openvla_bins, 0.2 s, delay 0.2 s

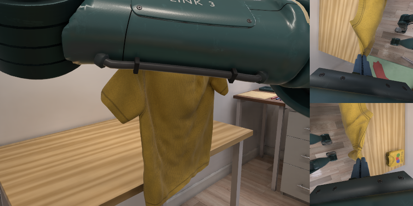R 190 -156 702, -28 89 36, -64 -45 61, 2. L -38 -106 511, -10 84 54, 63 47 -62, 2. Base. Camera 1186, -2 -97 -23

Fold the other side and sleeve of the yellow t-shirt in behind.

134 134 126 132 127 131 8 131 135 124 132 127 132 8 128 128 128
